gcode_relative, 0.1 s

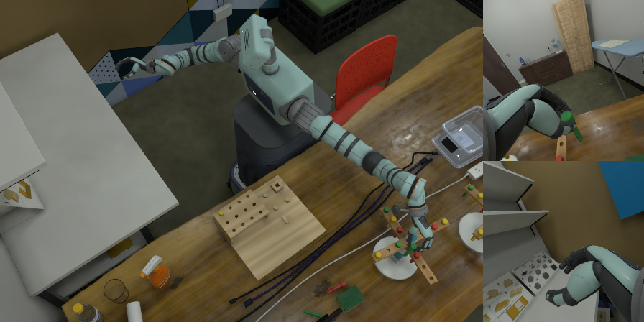R 525 -427 350, 97 -4 -23, 0 -99 15, 42, tips 13 12 104, 18 67 105, 3 67 105. L 138 844 383, 42 15 -89, 16 -98 -9, 14, tips 13 -26 104, 18 -53 105, 3 -53 105. Base. Camera 849 931 1809, -28 -41 -87, -80 60 -3

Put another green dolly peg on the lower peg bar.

T1 G91 G1 X0.0 Y0.0 Z0.0 A0.0 B0.0 C0.0 S42.4
T2 G91 G1 X-13.3 Y24.3 Z4.9 A-0.1 B-0.1 C4.7 S0.0
